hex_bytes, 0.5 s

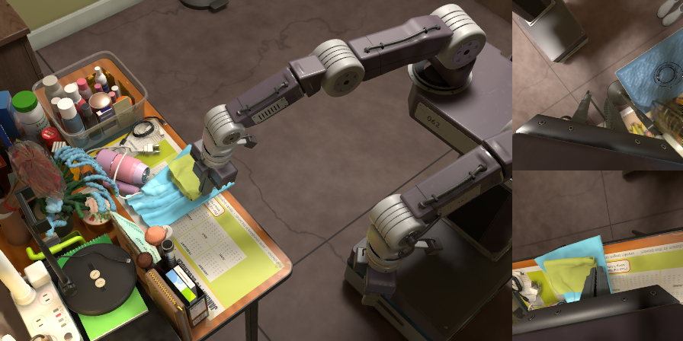R -117 1157 759, -21 97 6, 60 18 -78, 2. L 220 1042 451, 0 100 0, -16 0 -99, 30. Camera 1905, 0 82 57, 100 0 0

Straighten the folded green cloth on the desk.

7E778B6A3BB8857793FCA800800800800800800B91
